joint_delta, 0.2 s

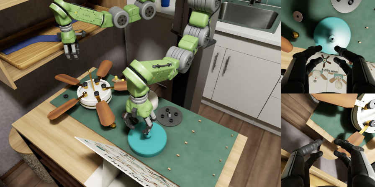R joints 4 5 71 43 105 165 41, 555 -229 174, 0 0 -100, 51 86 0, 31, tips 18 -24 147, 18 24 146, -18 23 146, -18 -23 146. L joints 18 7 58 52 108 161 30, 535 348 139, 0 0 -100, -50 87 0, 31, tips 19 23 146, 18 -24 147, -18 -23 146, -18 24 147. Torso joints 740. Base. Camera 812 760 786, -41 -59 -69, -81 59 -3

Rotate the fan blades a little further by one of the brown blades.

R499500501499499500500501t500500500i500500500m500500500r500500500 L499499506495497503498501i500500500m500500500r500500499
